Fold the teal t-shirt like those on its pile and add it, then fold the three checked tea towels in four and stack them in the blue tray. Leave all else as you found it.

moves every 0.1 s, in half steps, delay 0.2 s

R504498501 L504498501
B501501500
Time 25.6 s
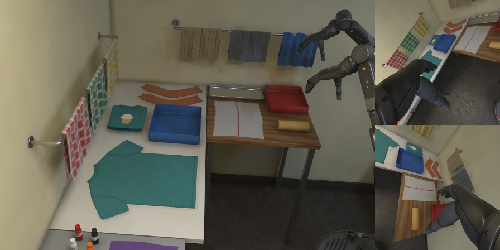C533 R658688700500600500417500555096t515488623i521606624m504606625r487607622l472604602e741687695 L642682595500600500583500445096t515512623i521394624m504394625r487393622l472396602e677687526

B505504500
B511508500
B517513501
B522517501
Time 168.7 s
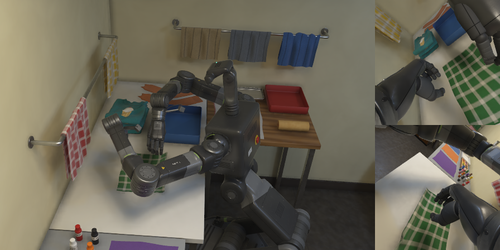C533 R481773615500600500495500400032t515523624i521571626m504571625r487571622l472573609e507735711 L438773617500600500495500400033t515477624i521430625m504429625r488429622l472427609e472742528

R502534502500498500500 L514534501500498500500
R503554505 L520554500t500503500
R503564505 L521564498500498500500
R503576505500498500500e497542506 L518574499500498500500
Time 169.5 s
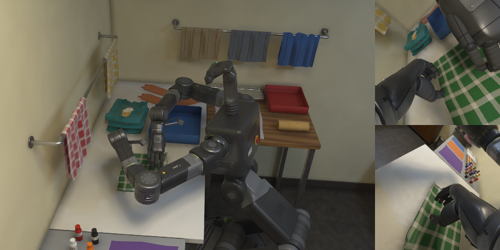C533 R481793615500600500498500400040t515519624i521575626m504575625r487575622l472577609e506745712 L443793616501600500497500400040t515481624i521426625m504425625r488425622l472423609e474748524

R504530501 L502530500
R502510500 L502510500
R502508500 L504506501
R502504500
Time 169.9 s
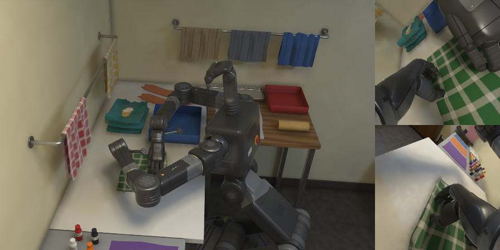C533 R481804615500600500498500400040t515519624i521575626m504575625r487575622l472577609e506752712 L443804616500600500498500400040t515481624i521426625m504425625r488425622l472423609e475751524

hold
L502502500
hold
Lm501500501
Rm499500500
Rt500503500i500498500m499498500r500498500l500498500 Lt500498500i500501500m500501501r500502500l501503500
Rt500506500i500494500m500495500r500495500l500495500 Lt500495500i500504500m500505500r500505500l501506500
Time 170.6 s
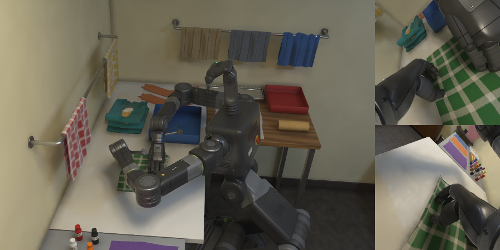C533 R481805615500600500498500400040t515519624i521574626m504575625r487575622l472577609e506753712 L443805616500600500498500400040t515481624i521426625m504426625r488425622l472423609e475752524

Rr500495500l500495500
Rt500505500i500494500m500495500r500495500l500495500 Lt500495500i500504500m500505500r500505500l500505500
Rt500505500i500494500m500495500r500495500l500495500 Lt500496500i500504500m500504500r500505500l500505500
Rt500505500i500494500m500495500r500495500l500495500 Lt500496500i500504500m500504500r500505500l500505500
Rt500505500i500494500m500495500r500495500l500495500 Lt500495500i500504500m500504500r500505500l500505500
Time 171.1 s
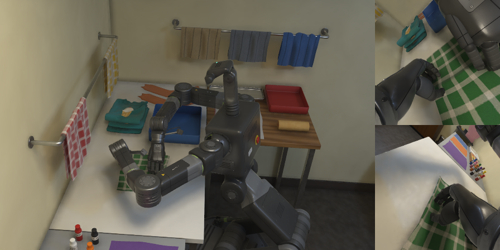C533 R481805615500600500498500400032t515523625i521570626m504570625r487570622l472572609e506753712 L443805617500600500498500400033t515478624i521429625m504430625r488429622l473429609e475752524

Rt500505500i500494500m500495500r500495500l500495500 Lt500495500i500504500m500504500r500505500l500505500
Rt500505500i500494500m500495500r500495500l501495500 Lt500495500i500504500m500504500r500505500l500504500
Rt500505500i500493500m500495500r500495500l501495500 Lt500495500i500504501m500504501r500505500l500505500
Rt500506500i500493500m500495500r500494500l500495500 Lt500495500i500504501m500504501r500505500l500505500
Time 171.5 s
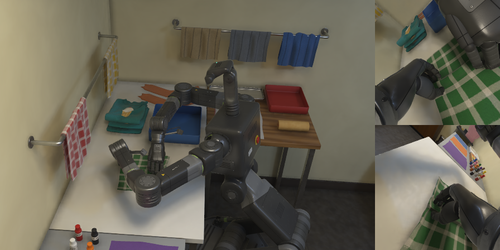C533 R481804615500600500498500400020t515528625i521563626m504564625r487564622l472566609e506753712 L443804616500600500498500400024t515473625i521434625m504435625r488436622l473435609e475752524

Rt500506499i500493499m500495500r500494500l500495500 Lt500494500i500505500m500504500r500505500l500505500
Rt500507500i500492499m500495500r500494500l500495500 Lt500494500i500507500m500505500r500505500l500505500
Rt500507500i500492499m500495500r500494500l500495500 Lt500494500i500507500m500505500r500505500l500505500
Rt501506500i500493499m500495500r500494500l500495500 Lt500494499i500507499m500505500r500505500l500505500
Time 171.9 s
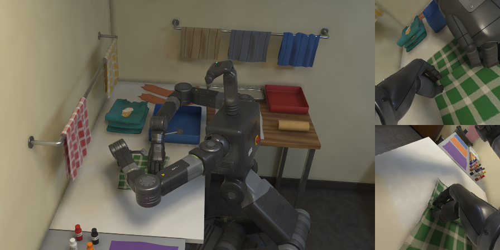C533 R481804615500600499498499400011t515532625i521557627m504558625r487558622l472560609e506753712 L443804617500600500498500400015t515469625i521438626m504439626r488441622l472441609e475752524

Rt501503499i499493498m500494500r500494500l500495500 Lt500493499i500508499m500505500r500505500l500505500
R502504502i499496498m500493499l500495500 Lt500492500i500508499m500505500r500505500l500505500
Rt501505499m500495499r500497499l500496500 Lt500497500m500505500r500505500
Rt502515496i499493498m500498498 Lt500493498m500502499
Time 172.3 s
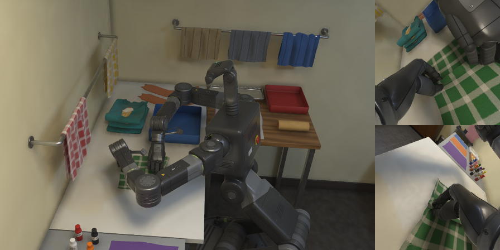C533 R481804615500600499498499400003t514534626i522552626m504553626r487550622l472553609e506753712 L443804617500600500498500400005t515465625i521445626m504445626r488448622l472447609e475752524

Rt503525492i499490496m501497497 Lt501482494i499510496m500505497
Rt504532488i499486494m501494496 Lt502473491i498513495m500506497
Lt503469488i498516494m500508497
Lt503469488
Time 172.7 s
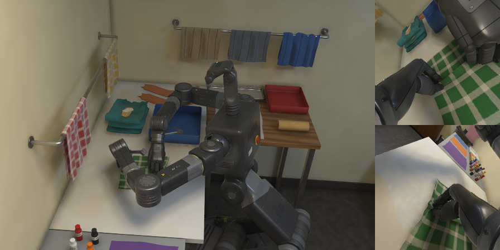C533 R481804615500600500498500400001t514535626i521551626m504551625r487547621l472549609e506753712 L443804617500600500498500400003t515466626i521449626m504447625r488452622l472451609e475752524

Ri492489495 Lm501507497
hold
Ri494487494
Ri499485494
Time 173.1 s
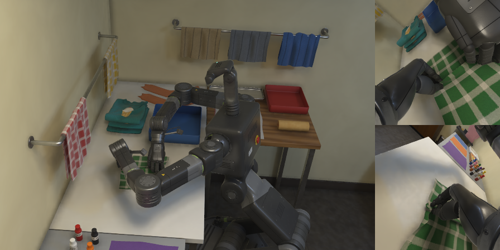C533 R481804615500600499498499400000t514537625i526549625m504552626r487548622l472549609e506753712 L443804617500600500498500400001t514464626i520449626m503448625r488453622l472451609e475752524

hold
hold
Rm501492496
hold
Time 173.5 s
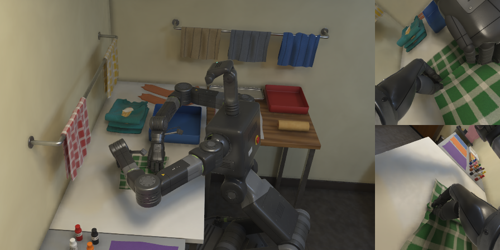C533 R480804615500600499498499400000t513537625i524550626m504552626r487548622l472549609e506753712 L443804616500600500498500400001t515464626i520449626m504448626r488453622l472451609e475752524

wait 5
R506496501 L502496500
R506488501 L502488500
R504476501 L500476500e503488496
R504468501 L500468500
R506462501 L502462500
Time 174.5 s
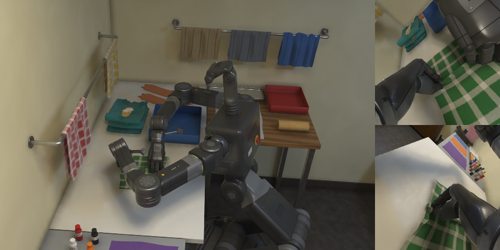C533 R481803615500600500498500400000t513537625i524549625m505552626r487548622l472549609e506753712 L443803616501600500498500400001t515464626i520449626m504448626r488453622l472451609e475752524

R506462501 L502462500
R504460501e498474498 L502460500
R502462500 L500462502
R504466501 L500464502
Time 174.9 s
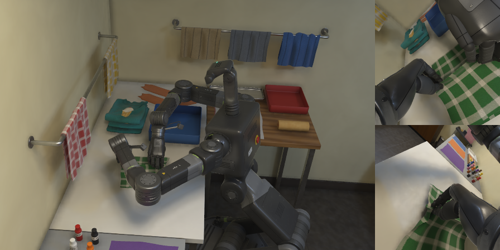C533 R481796615500600500498500400000t513537625i524549625m505552626r487548622l472549609e507749712 L443796616500600500498500400001t515464626i520449626m504448626r488453622l472451609e475749524

R504470501 L500466502
R504476501 L502472500
R504480501 L502478500
R504488501
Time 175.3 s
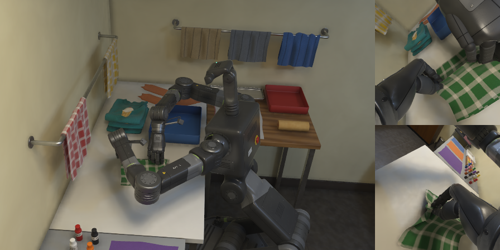C533 R481790615500600500498500400000t513537625i524549625m505552626r487549622l472549609e507745712 L443790616500600500498500400001t515464626i520449626m504448626r488453622l472451609e475748524

L500494502
L500496502
hold
hold
hold
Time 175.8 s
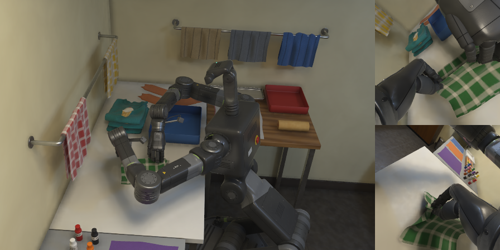C533 R481788615500600500498500400000t513537625i524549625m505552626r487549622l472549609e507744712 L443788616501600500498500400001t515464626i520449626m504448626r488453622l472451609e474747524

R504494501 L500494502
R504478501 L502480502
R504460503 L502460502
R505440505 L503438505500500502500e497480504
R509428508 L505424507e494472509
R512418514 L509416516
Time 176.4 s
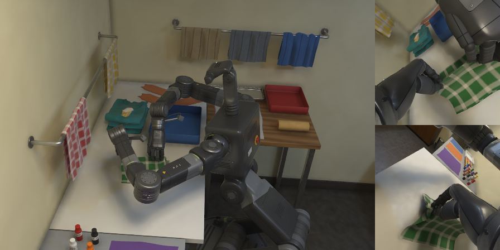C533 R481784615500600500498500400000t513537625i524549625m505552626r487549622l472549609e507742712 L443785616501600500498500400001t515464626i520449626m504448626r488453622l472451609e474747525

R518418524e514456513 L516416525
R523426539500502500500 L521424541500502500500
R531436553 L528434554
R537448564500502500500 L534446567
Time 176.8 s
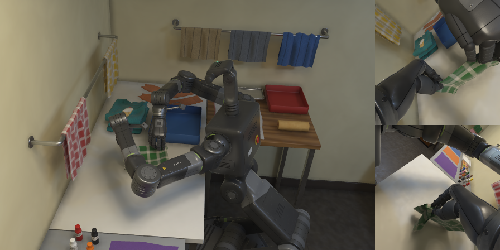C533 R482769618500600500498500400000t513537625i524549625m505552626r487549622l472549609e509735714 L444769619500600500498500400001t515464626i520449626m504448626r488453622l472451609e472741528

R542456569 L539456573e472466552
R544468571 L543468575500502500500e474464554
R546478570500502500500 L545476576
R549484572e551500563 L549482576
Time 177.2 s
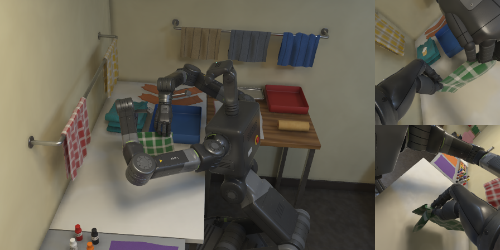C533 R489759630500600499496499400000t513537625i524549625m505552626r487549622l472549609e515730724 L450759631500600500497500400001t515464626i520449626m504448626r488453622l472451609e467735537

R551488573e556500561 L551486577
R553488573 L551488577500502502500
R551492575502502498500 L550492579
R549494576 L548492580
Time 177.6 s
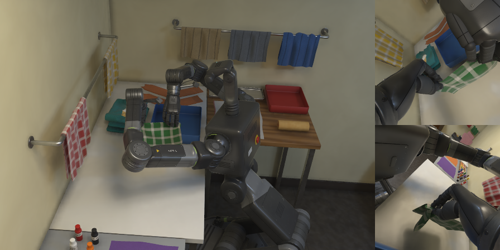C533 R498755644499600499495499400000t513537625i524549625m505552626r487549622l472549609e525730736 L459755646500600500496500400001t515464626i520449626m504448626r488453622l472451609e462729548

R547496576 L546496580e490472575
R544496578 L542496579e495470572
R541498577 L538498578
R536498570 L533498573
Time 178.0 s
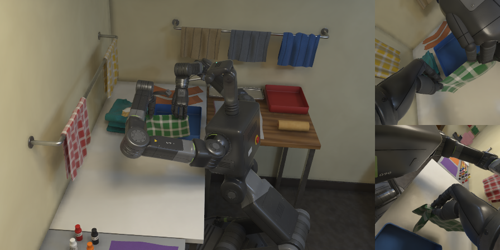C533 R506754657499600500494500400000t513537625i524549625m505552626r487549622l472549609e538734748 L468754659500600499495499400001t515464626i520449626m504448626r488453622l472451609e459724562

R529500560 L527500564
R523498553e552514524 L521498553
R519498542e545508519 L517498542502500500500
R512498523 L510498524
